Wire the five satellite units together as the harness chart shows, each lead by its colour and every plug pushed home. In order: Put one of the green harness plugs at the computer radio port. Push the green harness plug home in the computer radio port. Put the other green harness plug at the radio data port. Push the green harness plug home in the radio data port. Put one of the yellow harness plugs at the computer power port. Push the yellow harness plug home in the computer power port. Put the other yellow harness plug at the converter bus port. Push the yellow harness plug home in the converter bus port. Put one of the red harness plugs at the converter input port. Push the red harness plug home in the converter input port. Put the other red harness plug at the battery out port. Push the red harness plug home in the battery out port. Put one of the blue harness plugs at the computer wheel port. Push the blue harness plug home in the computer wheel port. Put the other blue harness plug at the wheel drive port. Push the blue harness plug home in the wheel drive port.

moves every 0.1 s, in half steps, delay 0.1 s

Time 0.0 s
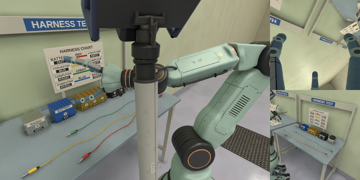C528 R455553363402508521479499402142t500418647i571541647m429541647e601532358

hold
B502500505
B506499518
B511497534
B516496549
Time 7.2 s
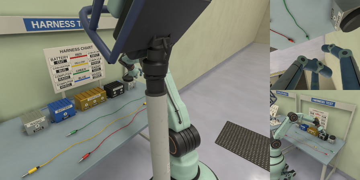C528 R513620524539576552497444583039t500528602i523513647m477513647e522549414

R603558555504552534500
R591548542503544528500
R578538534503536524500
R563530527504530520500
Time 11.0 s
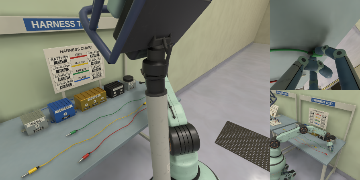C528 R547662547533589532563454562019t500528601i512501642m487501642e535581444

R458442462500484500500
R436452447500472500500
R429468439500466500500
R431480441500464500500
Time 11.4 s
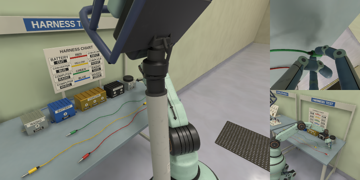C528 R538651540529589537555454569019t500528602i512501642m487501642e532568435

R436488445500462500500
R442492448498462500500
R446496452498464500500
R449496453500464500500
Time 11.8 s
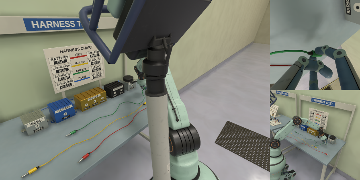C528 R523648528517588544533453582019t500528601i512501642m487501642e528555423

R449496453500462500500
R451496455498462500500
R451498457498462500500
R453500459500462502500
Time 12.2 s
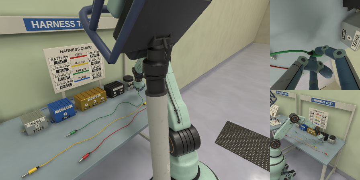C528 R511647518505588547508453588019t500528601i512501642m487501642e527548415

R451498459500462502500
R449498459500462500500
R449500459500464500500
R447500459500462500500
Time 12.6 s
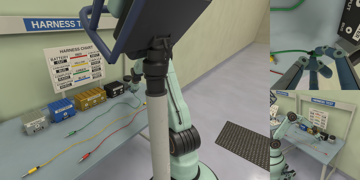C528 R500647509491588546483453586019t500528601i512501642m487501642e527544409

R443498458500462500500
R441498456498462500500
R435500457498462502500
R429502455500462502500
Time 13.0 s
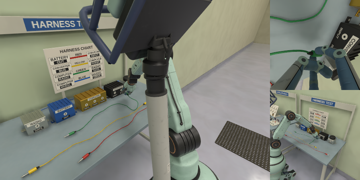C528 R487646500479588542459453578019t500528601i512501642m487501642e526542405

R423500454500464500500
R421500456500468500500
R430500463500478500500
R445500474500488502500
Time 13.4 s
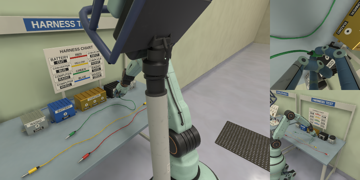C528 R470647490468588535440452565019t500528602i512501642m487501642e523542403

R468500485
hold
R500500500498500500500
hold
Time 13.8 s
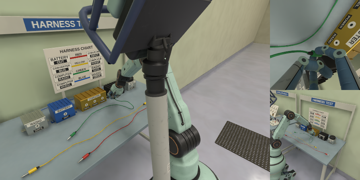C528 R463647486466588534437452561019t500528601i512501642m487501642e521542402

hold
hold
R485512488
R467524477502500502500
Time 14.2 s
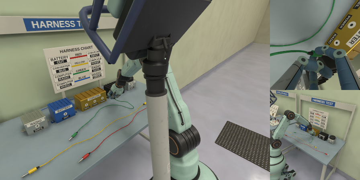C528 R463647486466588533437453562019t500528601i512502642m487501642e521542403

R456528481
R453524491502500502500
R460516504
R469506513
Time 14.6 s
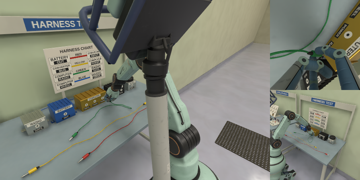C528 R454652483465587534438451561019t500528601i512502642m487501642e516545404

R482502516
R487500513
R489498511
R487500509
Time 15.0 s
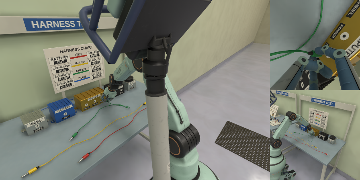C528 R449653486465587534438451561019t500528601i512502642m487501642e513548406

R487500511
R485500514
R484500516
R484498516
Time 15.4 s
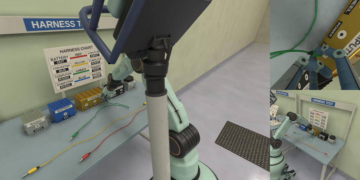C528 R446653488465587534438451561019t500528602i512501642m487501642e512550408

R487498511
R494502505
hold
hold
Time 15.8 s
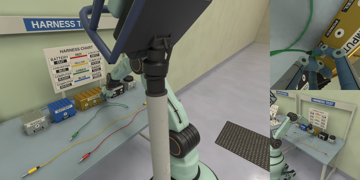C528 R445653490465587534438451561019t500528601i512499641m487499642e511551409

Rt500500501i492501496m509501496
Ri509505498m491505498
hold
Ri508507498m492506498
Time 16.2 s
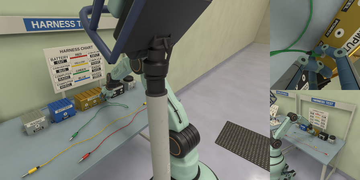C528 R444653490465587534438451561023t500528602i515501639m485500640e511551409

Ri511509501m489509501
Rt500500499i507509505m494509505
Ri501506505m499507505
Rt500500499i497503504m503503504
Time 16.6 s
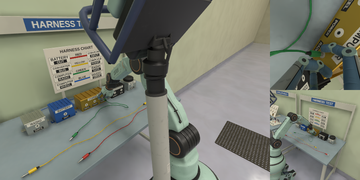C528 R444653490465587534438451561040t500528602i526511642m474510642e511552409

Ri498501504m502502503
Rm501501502
Rt500500501i500501502
hold
R502500500i499500500
R511500491
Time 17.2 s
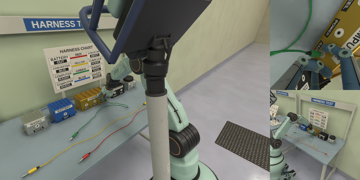C528 R444653490465587534438451561039t500528602i524513647m476513646e511551409

R520502482498500498500
R524502477496500496500
R522502480496500496500
R515502486
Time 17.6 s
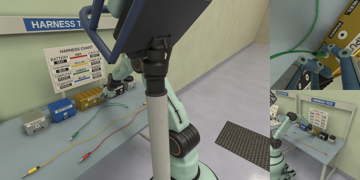C528 R448653487466588533437452561038t500528602i523513647m477513646e512549408

hold
hold
hold
Ri492495500m508496500
Ri491495501m510495501
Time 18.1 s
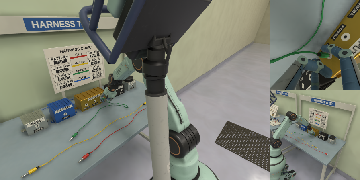C528 R450654485467589532437454562038t500528602i523513647m477513646e513548407

Ri490494501
Ri488493498m511494499
Ri490494497m510494498
Ri493496498
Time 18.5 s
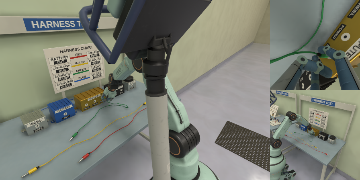C528 R450654485467589532437454562023t500528602i513507648m487508647e513548407

Ri493497498m508495498
Ri489496496m512494496
Ri485495494m515493494
Rt500500499i482494491m518492491
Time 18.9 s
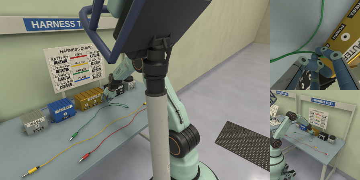C528 R450654485466589532437453562016t500528602i509504647m491504648e513548407

Ri480494488m520492487
Ri479496487m520494488
R500500500
R494500505
R487500511
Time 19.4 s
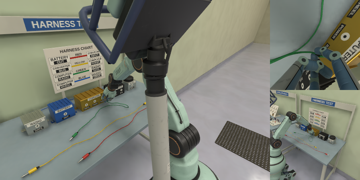C528 R449653485467589532437454562014t500528601i508502647m492502647e513548407

R482500516
R480500520
R478500522t500500501i495511501m506512499
R476500523i495517503m505517500
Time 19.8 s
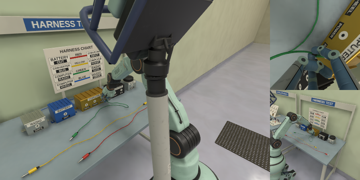C528 R447653488467589532437454562017t500528601i508493643m492493644e512550409

R480500518t500500499i498519505m503518501
Ri498519504m503518501
R496496504i498519503m504518502
R504496498m504517503
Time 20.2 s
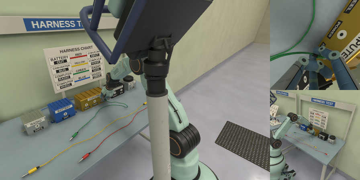C528 R445654489467589531436455562014t500528601i508499646m491499644e510552410

R509494493
R511494491
R506494495t500500502i495495497m505495498
Ri492487493m508487495
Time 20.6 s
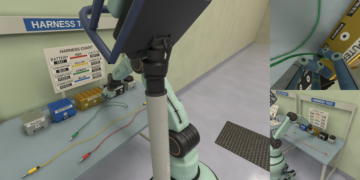C528 R448654487467589532437454562022t500528601i510511649m491511648e512550408

R500494500i491486492m510484493
Ri493493494m508491494
Ri495496496m505496497
Ri510504499m489504500
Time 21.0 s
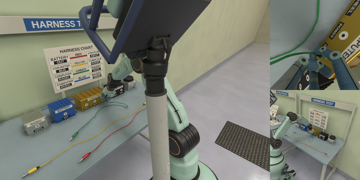C528 R447654487467589532437454562013t500528603i509501646m494497645e512550408

Rt500500499m490505500
Ri510505499m491506500
Ri511509501m490510502
Rt500500501i508508501m490511502
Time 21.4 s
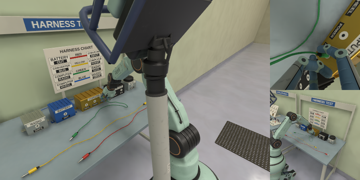C528 R448653487466589532437453562025t500528602i518505645m485502645e512550408

Ri504506502
Ri501503501m496505501
hold
Ri499501500
Rm500501500
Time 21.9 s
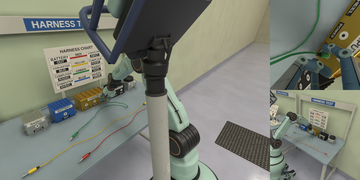C528 R448653487467589532437454562038t500528603i523513646m477512647e512550408

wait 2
R507476487
R515452472500498500500
R519446454500486500500
R519456438500472498500
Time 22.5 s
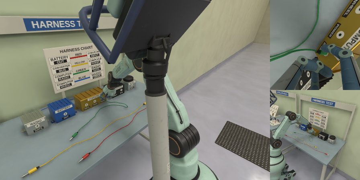C528 R449648484466588532436453561038t500528603i523513646m477513647e515546404

R511472436500464498500
R504484441500462500500
R496492446498462500500
R493494451498462500500
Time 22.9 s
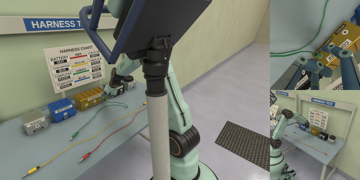C528 R452641470460589524423453544038t500528603i523513646m477513647e521539396

R489496453500462500500
R487498455500464500500
R486500459500464498500
R484500462500464498500
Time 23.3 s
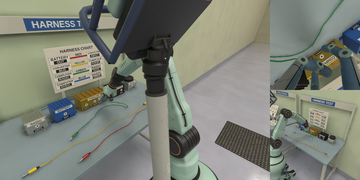C528 R449640459455589512414453521038t500528603i523513646m477513647e522538394

R482500464498464500500
R480500464498462500500
R478500464500464500500
R478500466500464500500
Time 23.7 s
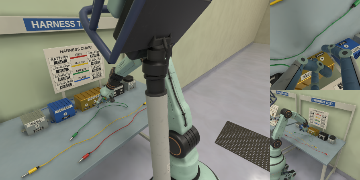C528 R445640451454589498411454496038t500528603i523513646m477513647e521538394

R478500466500464500500
R478502466500464500500
R476504466498464500500
R474502467498464500500
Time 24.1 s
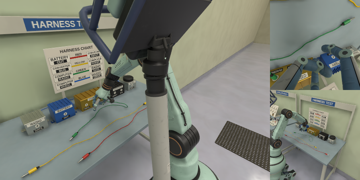C528 R440640443456589486416454472038t500528603i523513646m477513647e518540395

R474504465500462500500
R474504465500464500500
R472504465500464500500
R470506463500462500500
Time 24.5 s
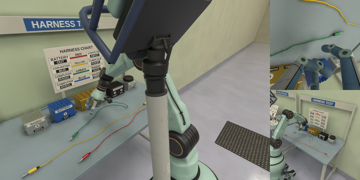C528 R435641435462589474427454450038t500528603i523513646m477513647e513543397

R468506461500464500500
R467508459500464500500
R467512455500464500500
R465514454498464500500
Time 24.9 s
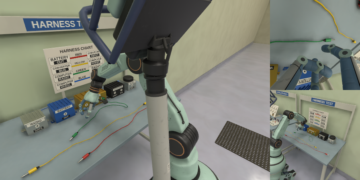C528 R428643426471589465443455431038t500528603i523513646m477513647e507547399

R462518450500464500500
R462522448500468500500
R471526451500478500500
R478528462500488500500
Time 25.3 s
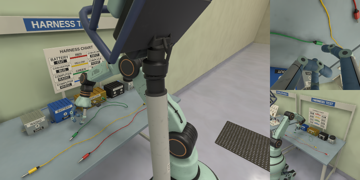C528 R420647415482589459463455419038t500528603i523513646m477513647e498553398

R490518479500494502500
hold
R500500498498500500500
hold
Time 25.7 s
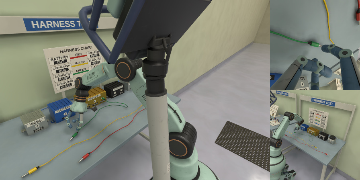C528 R418650410484589458469455416038t500528603i523513646m477513647e495555397

hold
R498518496
R495538492
R495544492
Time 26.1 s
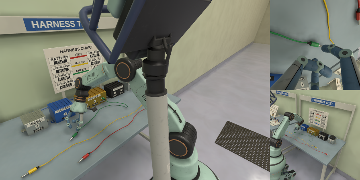C528 R417652409484589457469454417038t500528603i523513646m477513647e495555398

R498538496
R500532498
R500524500
R500512500
